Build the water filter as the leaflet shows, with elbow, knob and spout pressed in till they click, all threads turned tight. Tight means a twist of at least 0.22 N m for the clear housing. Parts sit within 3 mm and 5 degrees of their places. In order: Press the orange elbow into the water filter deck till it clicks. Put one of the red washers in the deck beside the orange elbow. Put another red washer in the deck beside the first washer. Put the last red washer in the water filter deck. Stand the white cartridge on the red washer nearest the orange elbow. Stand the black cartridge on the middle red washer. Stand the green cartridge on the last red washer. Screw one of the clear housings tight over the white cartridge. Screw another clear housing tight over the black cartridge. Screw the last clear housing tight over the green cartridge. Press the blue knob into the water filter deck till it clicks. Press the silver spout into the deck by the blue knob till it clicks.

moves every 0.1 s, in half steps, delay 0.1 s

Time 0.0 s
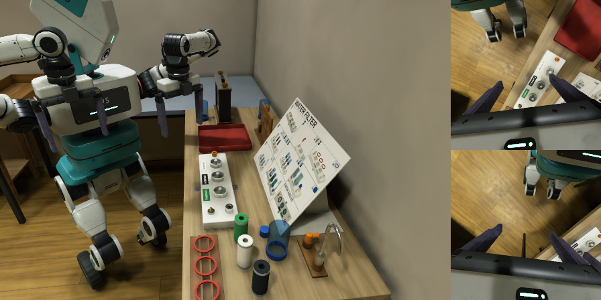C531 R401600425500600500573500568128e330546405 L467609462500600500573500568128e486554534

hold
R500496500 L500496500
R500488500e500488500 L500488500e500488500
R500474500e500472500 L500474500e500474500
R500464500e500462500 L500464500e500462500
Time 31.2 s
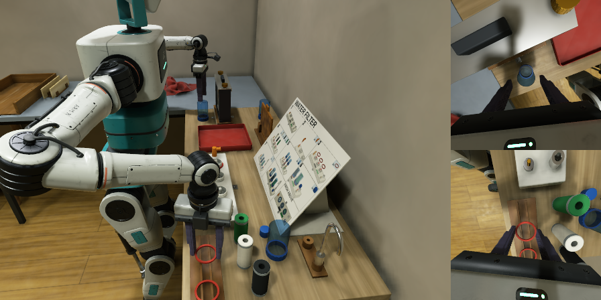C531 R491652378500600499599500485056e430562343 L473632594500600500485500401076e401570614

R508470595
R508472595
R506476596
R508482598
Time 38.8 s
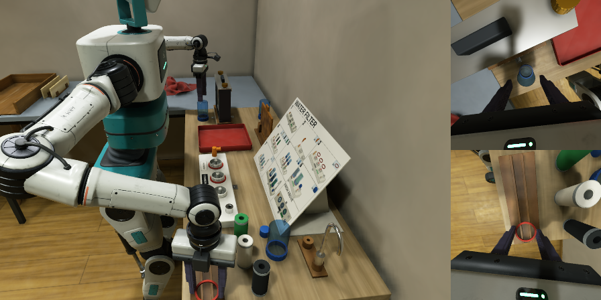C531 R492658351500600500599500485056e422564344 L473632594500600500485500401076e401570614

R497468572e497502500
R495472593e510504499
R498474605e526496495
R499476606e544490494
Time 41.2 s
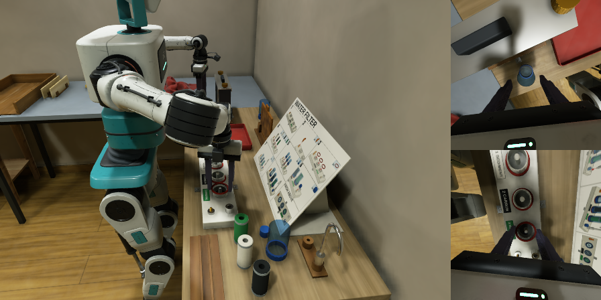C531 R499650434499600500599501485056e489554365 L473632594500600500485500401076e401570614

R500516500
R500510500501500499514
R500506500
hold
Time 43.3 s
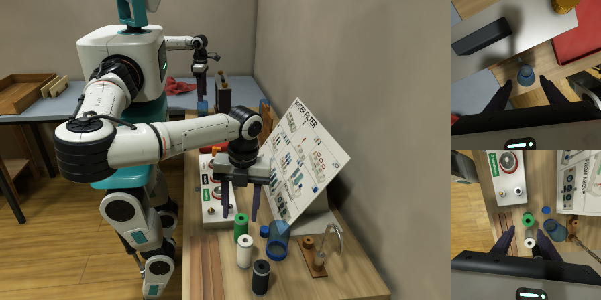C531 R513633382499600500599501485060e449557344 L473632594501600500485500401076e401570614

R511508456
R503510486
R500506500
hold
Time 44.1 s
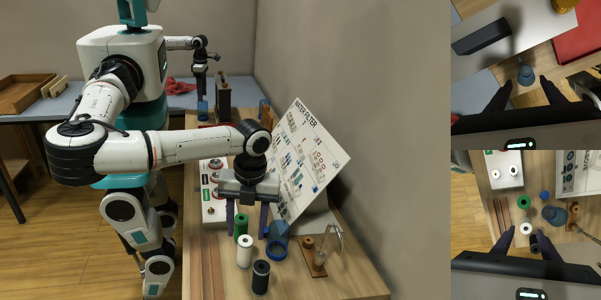C531 R515635372500600500599500486060e447558344 L473632594500600500485500401076e401570614

R500552503
R499542501500500500500
R500530500
R501520501
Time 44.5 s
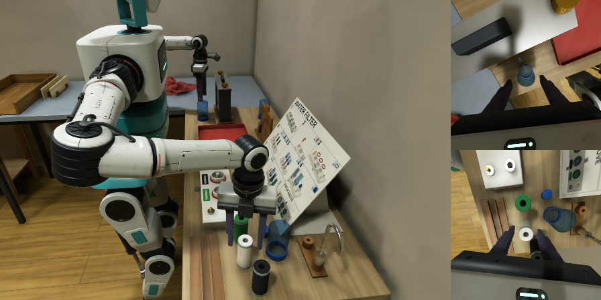C531 R515645372500600499599500485060e448558344 L473632594500600500485500401076e401570614

R500510500
hold
hold
R500500500500500500471
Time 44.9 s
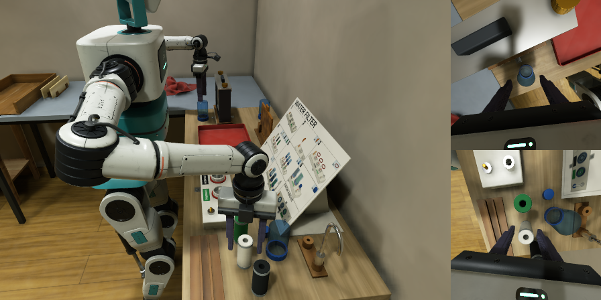C531 R515648372500600499599500485060e449558344 L473632594500600500485500401076e401570614

hold
hold
hold
hold
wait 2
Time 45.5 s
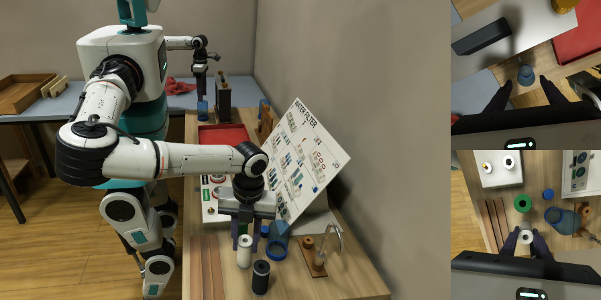C531 R515648372500600499599500485037e449558344 L473632594500600500485500401076e401570614

hold
R500500500500500500493
R500500500500500500504
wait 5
R487480507
R471460514
R451454530
R437454547
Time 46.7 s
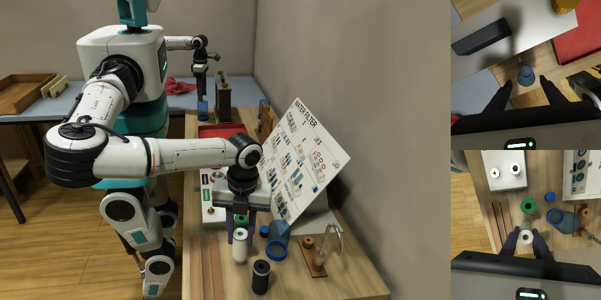C531 R509641376501600499599499485037e443559343 L473632594500600500485500401076e401570614

R441458565
R452466580501500501500
R468474591
R482480597
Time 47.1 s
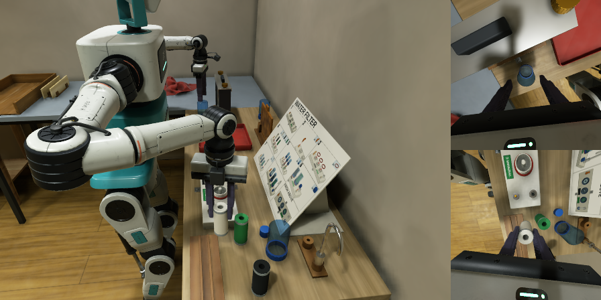C531 R498633393501600499599499485037e443559343 L473632594500600500485500401076e401570614

R491484600
R495486602
R495490602e601472533
R495492602e606468548
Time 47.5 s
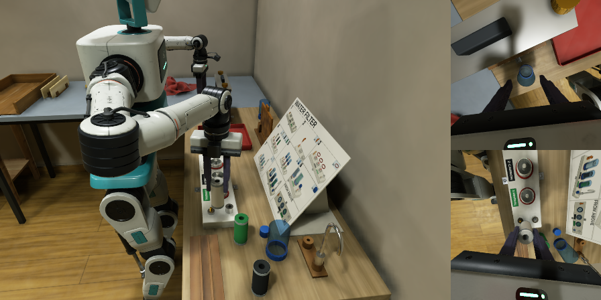C531 R497630412500600499599500485037e458556346 L473632594500600500485500401076e401570614

R495492602e606472559
R495494602e602478569
R495496602e597480581
R493496603503500500500e589484590
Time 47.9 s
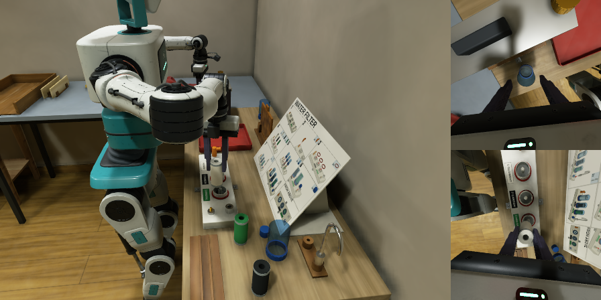C531 R496628438500600499599499485037e488548365 L473632594500600500485500401076e401570614

R493498603e579490594
R496500603e569494598
R498502602e559498605
R495504599e547500601
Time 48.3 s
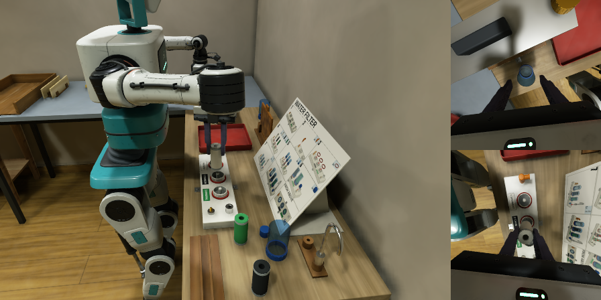C531 R495628458500600499599500485037e501547382 L473632594500600500485500401076e401570614

R494510586e533502590
R494512569
R496512540
R500510511
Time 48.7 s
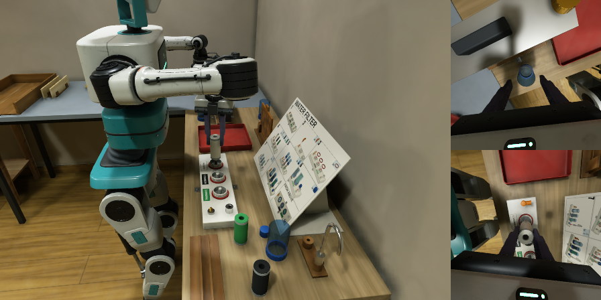C531 R494630475500600499599500485037e509547403 L473632594500600500485500401076e401570614

R501506499
R501502499
hold
hold
R501516501
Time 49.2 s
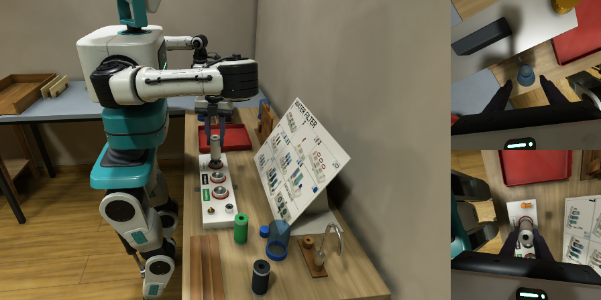C531 R494632476500600500599500485037e510548404 L473632594500600500485500401076e401570614

R501532501
R501536501500500503500
R500528500
R499520501
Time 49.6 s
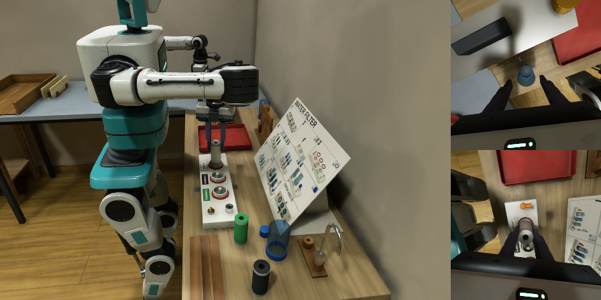C531 R494639476499600500599501485037e510552405 L473632594500600500485500401076e401570614

R500514500501500499520
hold
R500502500
hold
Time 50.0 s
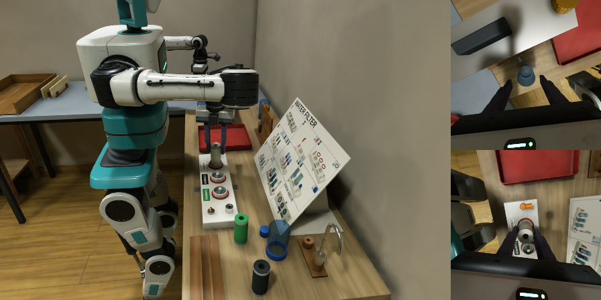C531 R494640476499600500599501485057e510554405 L473632594500600500485500401076e401570614

hold
hold
hold
R500472500
R500446494500498500504
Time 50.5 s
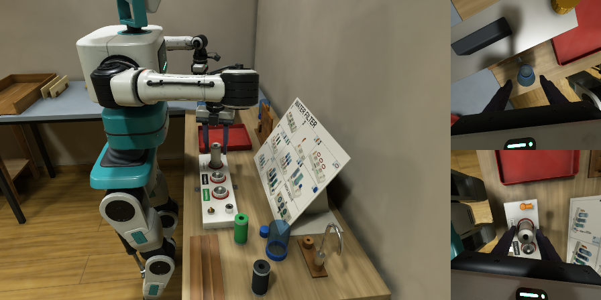C531 R494638476499600500599501485057e510552405 L473632594500600500485500401076e401570614

R502442473500492500500
R504452446500486500500
R510468418500482500500
R515482400497478500500e456488396
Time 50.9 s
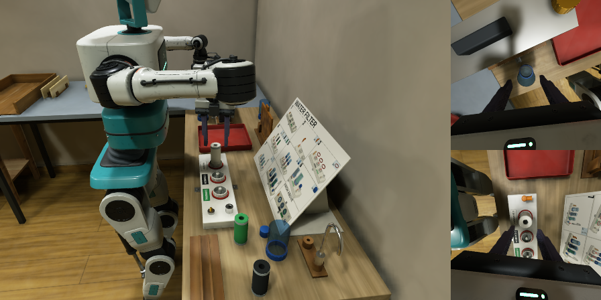C531 R495628468500600501600500493061e508547397 L473632594500600500485500401076e401570614

R521494392497476500500e443496394
R525500393499474501500e432506391
R528506393499474501500e424514401
R531506393499474499500e417514410
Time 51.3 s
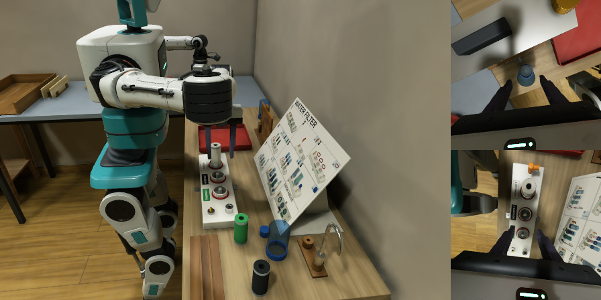C531 R500627444499600501599501512061e495547373 L473632594501600500485500401076e401570614

R529506392499472499500
R529506392497472500500
R528508393497472500500
R528506393497472500500
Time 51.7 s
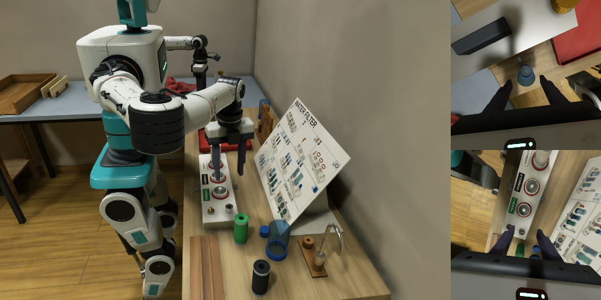C531 R507628417500600501594500534061e470552352 L473632594500600500485500401076e401570614

R528506393497472500500
R528506393499472499500
R528506393499472499500
R529506392497472500500
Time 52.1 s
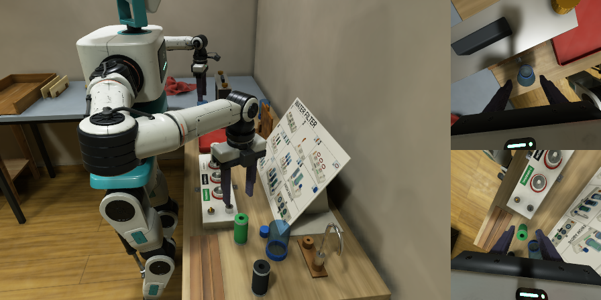C531 R512630396500600501586500551061e458555346 L473632594501600500485500401076e401570614

R531508393497472500500
R531508396499472499500
R529508395499474499500
R529508395499476499500
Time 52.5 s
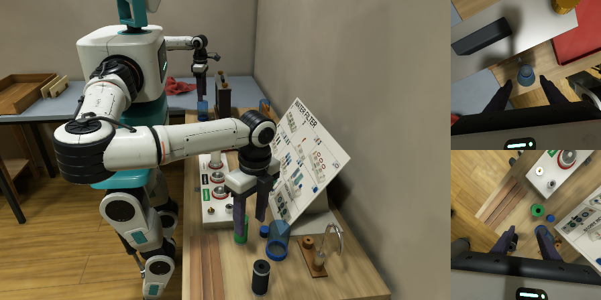C531 R518631372500600500573500568061e450557344 L473632594501600500485500401076e401570614

R526510409499478499500
R521510427499482499500
R511510459497490500500
R503510489497496500500
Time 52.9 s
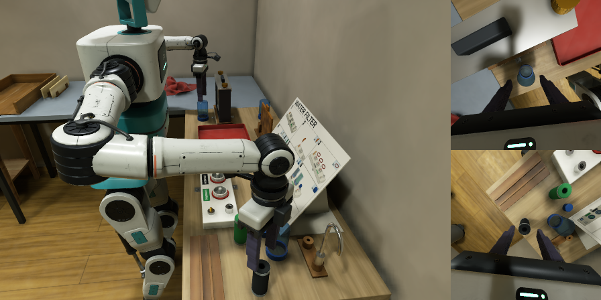C531 R523634353500600500563500578061e449558344 L473632594500600500485500401076e401570614

hold
hold
R501500501
hold
